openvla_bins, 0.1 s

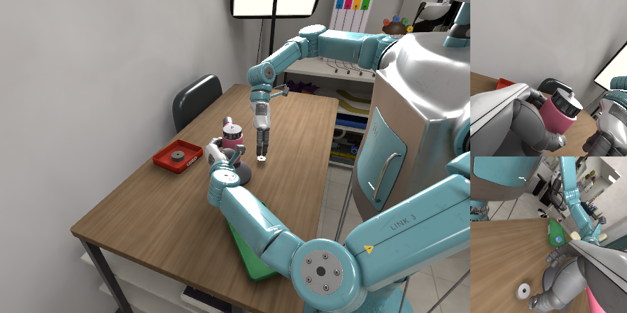R 87 -38 830, -1 81 59, -9 59 -80, 71, tips 15 3 124, 24 90 125, 6 90 125. L -8 -33 767, 53 -30 79, 84 32 -44, 52, tips 15 -12 124, 21 -79 125, 4 -79 125. Base. Camera 541, 0 -81 -59

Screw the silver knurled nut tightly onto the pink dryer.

129 133 135 128 129 128 190 128 128 128 128 128 128 128 128 128 128 128 128 128 128 128 99 128 128 128 128 128 128 128 128 128 128 128 128
